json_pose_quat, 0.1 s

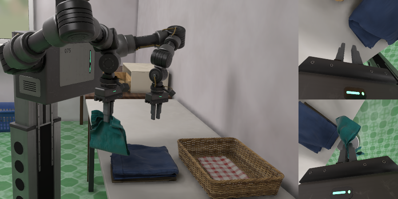R 373 -106 281, 0 0 -100, -1 -100 0, 6. L 345 325 180, 0 0 -100, -35 -94 0, 21. Base. Camera 1084 -1091 666, -47 85 -24, 87 50 6
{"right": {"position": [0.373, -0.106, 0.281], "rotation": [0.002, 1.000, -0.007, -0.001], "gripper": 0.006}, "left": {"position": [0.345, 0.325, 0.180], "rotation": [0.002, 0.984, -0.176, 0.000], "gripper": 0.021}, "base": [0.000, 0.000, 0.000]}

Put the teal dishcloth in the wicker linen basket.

{"right": {"position": [0.372, -0.107, 0.281], "rotation": [0.002, 1.000, -0.006, -0.001], "gripper": 0.004}, "left": {"position": [0.344, 0.325, 0.180]}, "base": [0.000, 0.000, 0.128]}
